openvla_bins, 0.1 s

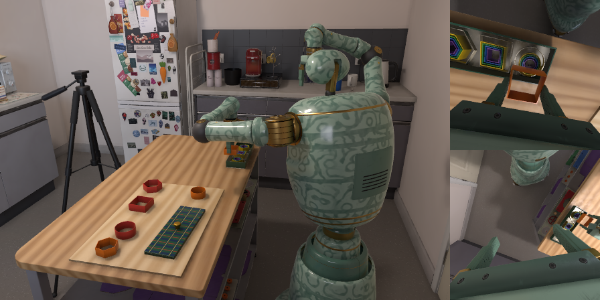R 398 -311 1622, 2 93 36, -89 18 -42, 110. L 27 -8 1716, 1 93 36, -24 35 -91, 60. Base. Camera 695, -2 -93 -36

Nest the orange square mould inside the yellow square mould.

128 128 128 128 128 128 255 137 124 140 128 128 128 129 128 128 128
